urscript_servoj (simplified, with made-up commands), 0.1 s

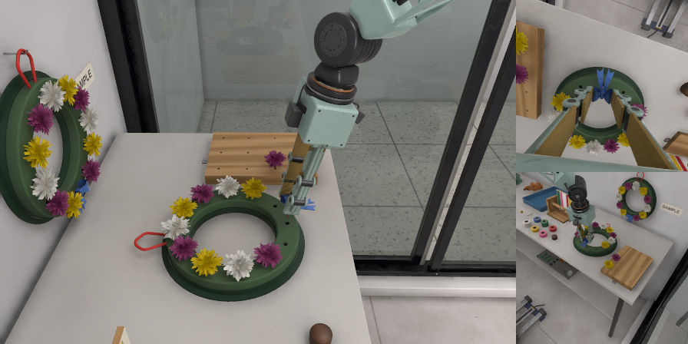R joints 34 35 99 16 37 -55, 756 -428 86, 24 4 -97, -16 99 0, 42. Torso joints 55. Base. Camera 812 238 655, 2 -80 -61, -100 -2 -1
servoj([0.5978, 0.6141, 1.7219, 0.2765, 0.6460, -0.9636])
rq_move(194)
set_torso([0.055])
set_base([0.000, 0.000, 0.0000])

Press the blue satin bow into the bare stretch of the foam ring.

servoj([0.6006, 0.6153, 1.7199, 0.2846, 0.6499, -0.9725])
rq_move(197)
set_base([0.000, 0.000, 0.0002])
